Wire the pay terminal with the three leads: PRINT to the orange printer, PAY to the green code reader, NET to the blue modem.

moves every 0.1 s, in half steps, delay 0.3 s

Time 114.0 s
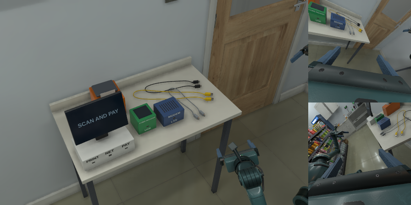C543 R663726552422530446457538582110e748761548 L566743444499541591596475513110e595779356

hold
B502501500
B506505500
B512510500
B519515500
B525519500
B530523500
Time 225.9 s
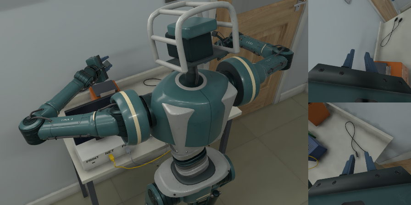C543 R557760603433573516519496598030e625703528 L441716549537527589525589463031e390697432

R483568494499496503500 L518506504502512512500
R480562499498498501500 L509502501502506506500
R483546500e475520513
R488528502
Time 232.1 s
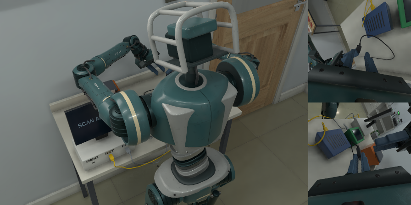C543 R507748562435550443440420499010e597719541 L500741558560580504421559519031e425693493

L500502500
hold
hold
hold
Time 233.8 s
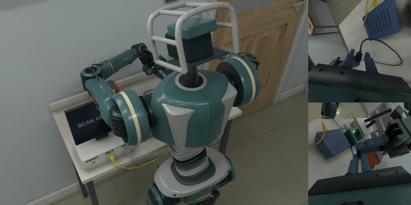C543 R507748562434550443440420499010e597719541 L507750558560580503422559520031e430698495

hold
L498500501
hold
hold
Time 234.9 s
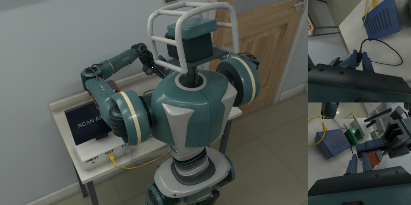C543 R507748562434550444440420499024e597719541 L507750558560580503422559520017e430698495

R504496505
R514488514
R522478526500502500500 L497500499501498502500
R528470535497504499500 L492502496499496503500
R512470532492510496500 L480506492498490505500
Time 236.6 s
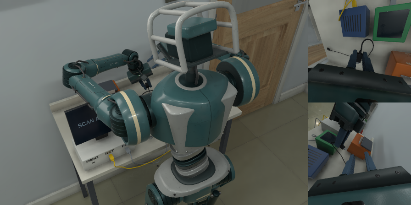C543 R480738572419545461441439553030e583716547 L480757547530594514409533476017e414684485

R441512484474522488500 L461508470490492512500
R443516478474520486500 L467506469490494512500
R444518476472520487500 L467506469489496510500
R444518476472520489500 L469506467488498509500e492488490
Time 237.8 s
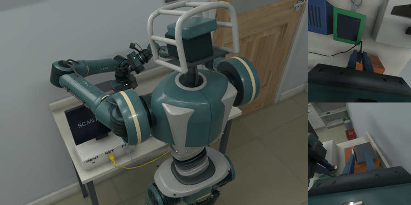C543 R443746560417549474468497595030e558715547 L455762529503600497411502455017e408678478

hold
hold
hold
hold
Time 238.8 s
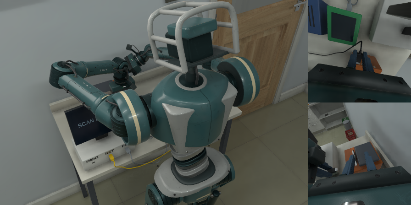C543 R441748560417549474470500595030e556715547 L453764528502600496411500455017e407680477

R491522499 L473554497505502502500
R491520499500502500500 L473552497505502502500
R491520499 L476552498e500518500
R493520498 L478548498503502501500e499516498
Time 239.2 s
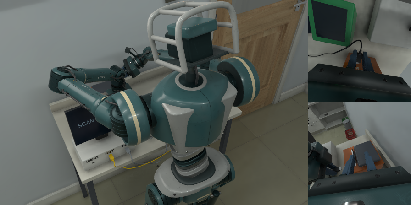C543 R439752559417549474470500595030e554718545 L448776527500600499410500456017e405686476

R495514498 L482536498503502503500
R496508500 L487524499
L494512500
hold
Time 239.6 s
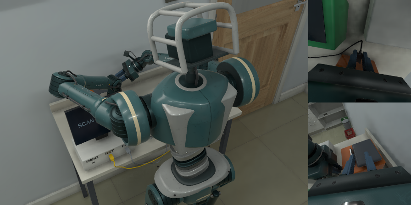C543 R437756559417549475471500596030e552720544 L443786527499600502409500458017e405690475

hold
hold
hold
R499504498 L501500502
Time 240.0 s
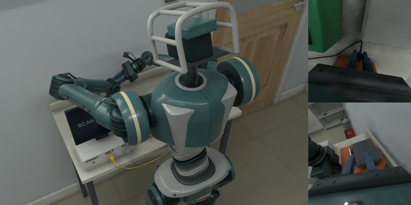C543 R437757559417549475471500596030e551720544 L442789527498600503409499458017e405691475

R497510497
R493518494 L500502504502500499500
R491522493 L498502505
R493522494500498500500 L496502506
R494518496 L496502508
R497514499 L497500510
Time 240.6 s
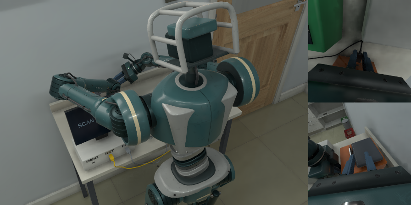C543 R436760558417549475471500596030e550721542 L442789527498600503409500458017e405691475

R499510498 L495500510
R500514500 L495500510
L494500513
R501516502
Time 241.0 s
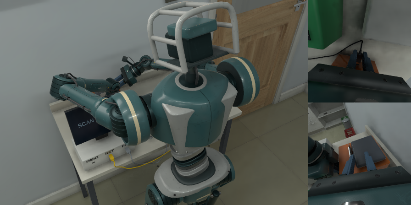C543 R435762557417549474470500595030e548723541 L441789529499600503409500458017e406692476

hold
hold
L495500508
L498500505
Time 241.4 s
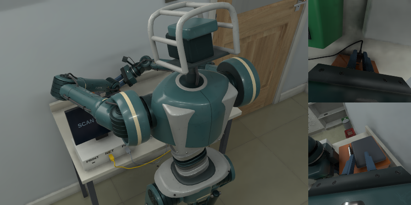C543 R435762557416548474470500595030e548723541 L441789529499600502410500457017e406692476

R503514501 L499500503
R503512501 L500498500
L499498503
L498500505
L496500508
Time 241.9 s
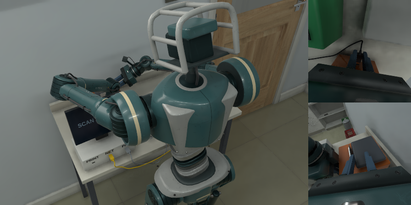C543 R435762557416548474470500595030e548723541 L441789529499600503409500457017e406692476

L496500508
L496500508
hold
hold
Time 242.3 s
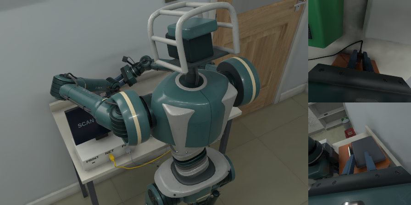C543 R435762557416548474470500595030e548723541 L441789529499600503409500458017e406692476

R500514500
R500516500 L496500508
R502516499 L494500513
R504518499 L492500518
R504518499 L492500518502502499500
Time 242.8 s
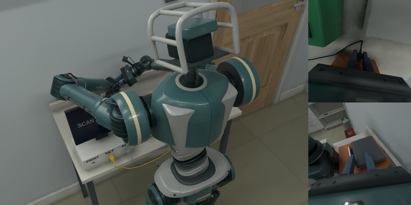C543 R435762557416548474470500595030e548723541 L441789529499600503409500458017e406692476

L492500518
R502518499
L493502515
hold
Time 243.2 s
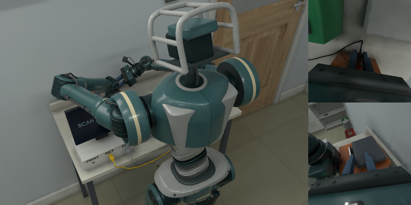C543 R435762557416548474470500595030e549723541 L440789531499600502409500458017e406692477

hold
R501516504 L495502510
R500514504 L498502507
R500512504 L499502503
R501510504 L502502499
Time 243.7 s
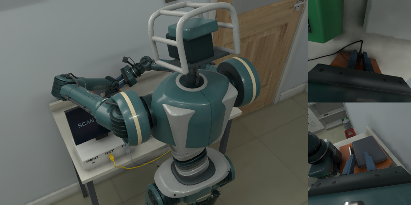C543 R435762556416548474470500595030e549723541 L440789531499600502409500458017e406692477

R501510502
L501500497500500500500
hold
hold
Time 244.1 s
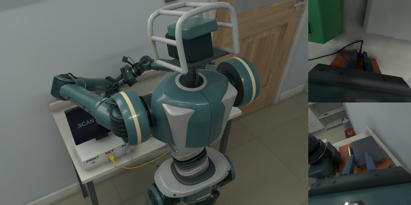C543 R435762557416548474470500595030e548723541 L440789531499600504409500458017e406692476

L501500497500500500514
L501500497500500500513
hold
hold
R503506501 L499496503
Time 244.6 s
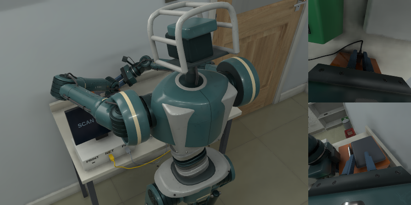C543 R435762557416548474470500595030e548723541 L441789530499600504409500458024e406692476

R503498501 L498486501
R505488502500500500500 L500468500
R506472504 L500448500
R508468504 L503428501
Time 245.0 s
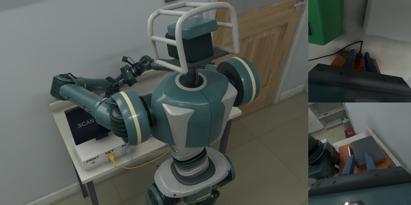C543 R435762557417549474470500595030e549723541 L440788530499600504409500458030e406691476

R510474503 L503412501
R511482502 L504404500e492446484
R512488504 L507398502e497442486
R512490504 L507394502
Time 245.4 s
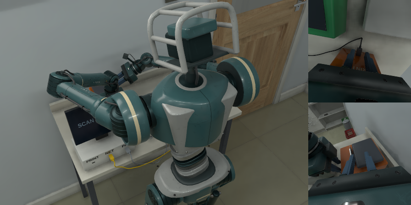C543 R436757558417548474470500595030e552720543 L441775530499600504409500458030e403683473

R512490504 L507394502
R510488505 L508396504
R510488505 L508396504
R511488502 L507398502e509452490
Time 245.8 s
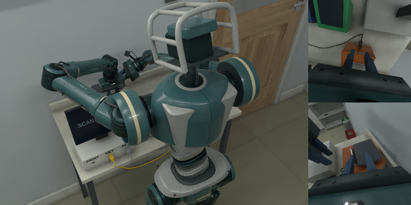C543 R439754559417549474470500595030e555719545 L442753531499600504409500458030e403672469

R511490502 L505400502e511450490
R510492503 L505414502
R505494502 L504440500
R503498501 L503468501
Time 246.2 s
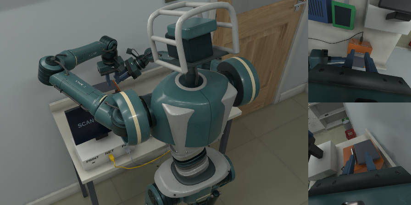C543 R442752560417549474470500595030e557718546 L443730532499600504409500458030e404661466

L501488502
hold
hold
R500500500
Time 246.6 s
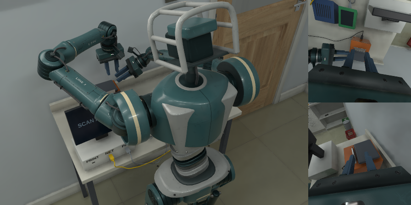C543 R443751560417549474470500595030e558718546 L444719532499600504409500458030e405658466

B499499501
B497495504
B493490508
B490486513
B487481517
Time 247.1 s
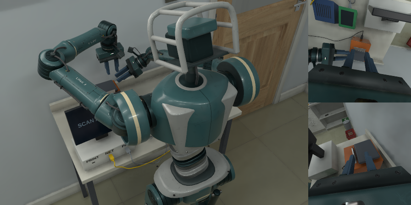C543 R443751559417549473470500595030e559718546 L444719532499600504410500457030e406658465

L499500498500502500500 B484477521
B481473524
B479470527
B477467530
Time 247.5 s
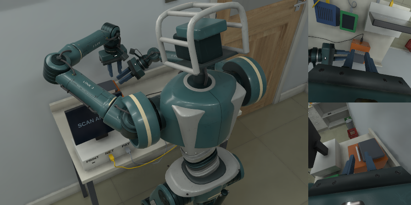C543 R446751554418549469465500594030e563717546 L449719526499600504412500453030e414658458

B476464532
B475462533
L503500501 B475462534
B475462534
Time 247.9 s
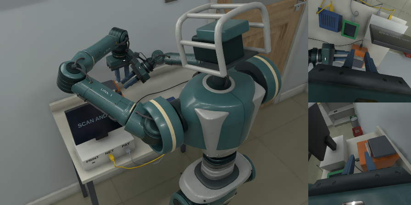C543 R454751544421549462457500590030e570717547 L459719516498600504416500446030e430658445

B475463534
B475463533
B476465531
B478467529
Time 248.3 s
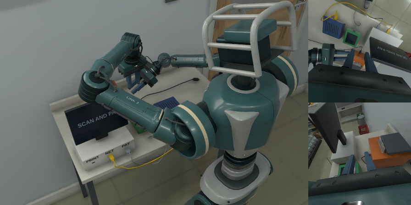C543 R463751534425549454448500585030e579717548 L471719507498600503422500438030e450658433

B480471527
B482474524
B485478520
B488482516
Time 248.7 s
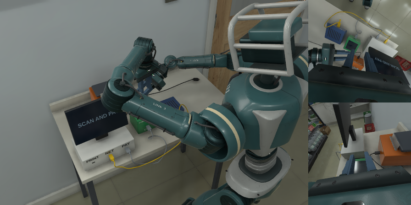C543 R473751525430548448440500580030e586717550 L483719499497600503428500431030e468658424

B491487512
B494492508
B497496503
hold
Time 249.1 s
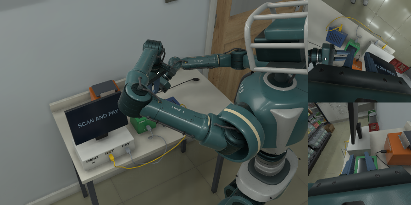C543 R478751521432548444436500577030e590718552 L490719496497600503431500427030e478658420

hold
hold
hold
hold
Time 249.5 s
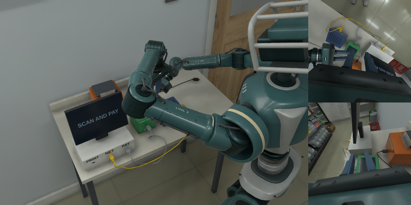C543 R479751521433549444436500577030e591718552 L490719495497600503432500427030e480658419

hold
R510502511 L499502498499498498500
R524504525497502499500 L499502496501494497500
R542506544496506500500 L498504494500488496500
R556508560496508500500 L497504492502486493504
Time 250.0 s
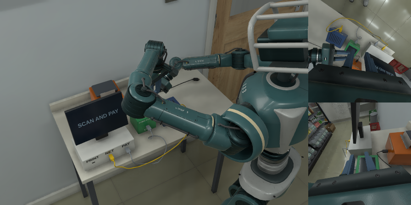C543 R479751521433549444436500577030e591718552 L490719495498600503432501427030e480658419

R567510571493508498500 L497506491501484491500
R569512572493508498500 L496506489501482491500
R569512572494508500500 L496508489501482491497
R570512574493508498500 L496508489501482491500
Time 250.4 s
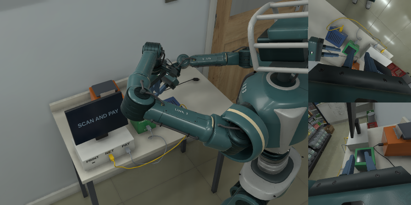C543 R491753533430547446440504580030e604719558 L490720494502600504440504420034e479660417

R570512574493508498500 L497506491501482491500
R570512574493508498500 L497506491501482491500
R570512574495508498500 L497506491503482490500
R571512576496508500500 L497506491503484490500
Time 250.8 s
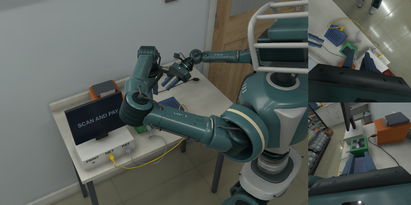C543 R506755549427545448446508584030e619721561 L489721491508600505452509413031e478662413

R570516574496510500500 L496506489501484491504
R568522575499514498500 L497508491501482491500
R566526576504520499500 L495510491504482492500
R566528576506524500500 L495510491504482492497
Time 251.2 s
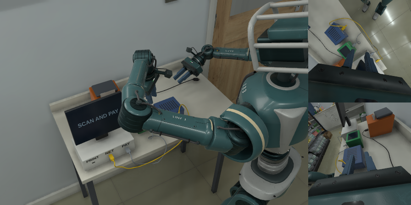C543 R522758566424544452452512587030e631721561 L488723489514599508464513407031e477664409

R566530576506524500500 L495510491503482490500
R567532578506524500500e544492497 L495510491503482490500
R567534578506524498500 L495510491503482490500e500506477
R567532578508524499500 L497510491505482490500e501504478
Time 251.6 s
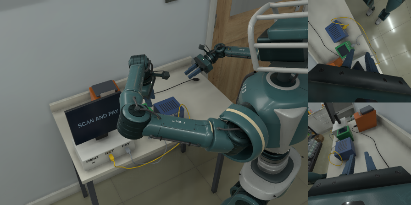C543 R536764582418546466466509594030e642720560 L487725487519597513478517404032e476666405

R567530578508524499500 L495508491505482490500
R566532576508524499500 L495508491503484490500
R555536567506522500500 L495508491501486491500
R540540556504518499500 L498508494502488493500
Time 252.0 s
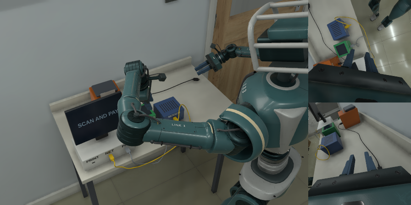C543 R551771599414548484484504599030e650719559 L486727485524595518493521402032e476668400

R512544534502512499500 L497506497503492497500
R488546515502506499500 L497502499501496497500
R482538504
R485524501 L500500500
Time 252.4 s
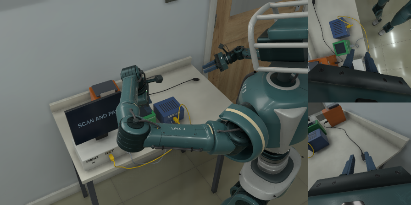C543 R560779611413548497497501600030e649723557 L485728484527594522503522403032e476670397

R494512500
hold
hold
hold
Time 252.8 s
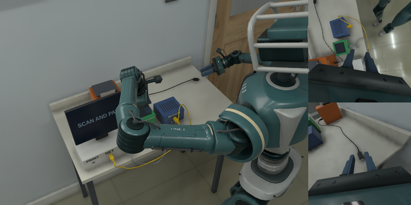C543 R557785611413549498498500600030e644726557 L485728484528593522504522403032e476670397

hold
R494508500
R487518499500498500504
R480528497
R478534499500498500500
R483530500
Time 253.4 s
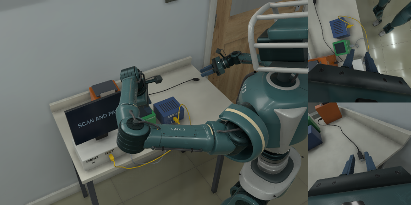C543 R556787611413549498498500600031e641727556 L485728484528593522504522403032e476670397

R487524499
R492516501
R496512500500498500503
hold
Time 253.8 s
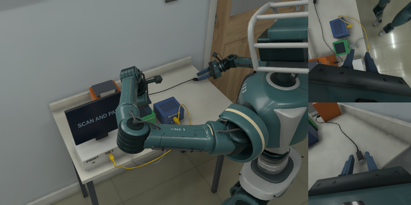C543 R552793611413549496496500600034e633731555 L485728484528593522504522403032e476670397

R497502499502500499495
R500500500
R502500499500500500466
hold
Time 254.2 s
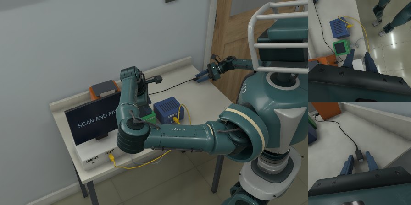C543 R551795611413549496495500600037e630731555 L485728484528593522504522403032e476670397

hold
hold
hold
hold
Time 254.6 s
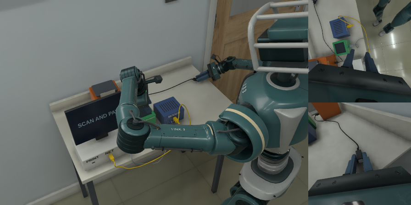C543 R551795611413549496495500600018e630731555 L485728484528593522504522403032e476670397

R498488501
R497472499
R487454488500498500500 L499496498499498498500
R471442474501496504500 L500492496499494496500
R448444457502494506500 L500488494498492494500
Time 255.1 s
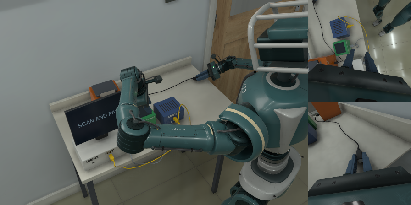C543 R551792611413549496495500600017e633730556 L485728484528593522504522403032e476670397

R432452442502492506500 L499484492497490492500
R423456437503492508500 L499482492497488491500
R421456436501492508500 L499482492496488489500
R420458434501490508500 L499482492496488489500
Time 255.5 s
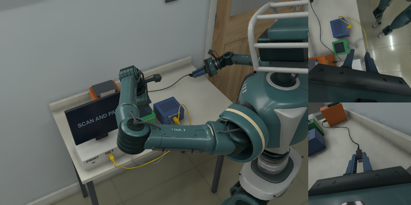C543 R541781602412546493491498600017e639727557 L485726483530593522510520403032e476670395

R420458434503490508500 L499482492497488491500
R421458436503492508500 L500482489495486491500
R423458435503492508500 L500482489494488489500
R423458435503492508500e456488508 L499482492496488489500
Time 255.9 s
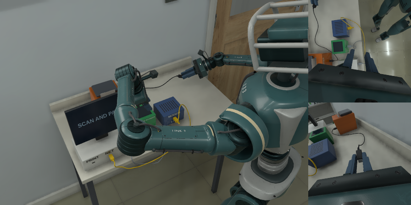C543 R523772588410541488485496599017e635727558 L485722481535591523520516403032e477670394

R421460436503492508500e450486508 L499486492497488491500
R418462434502490506500e441490503 L499490492499488492500
R417468432503488503500e435490498 L498496494499486492500
R417472432504488500500e430488494 L498502494500486494500
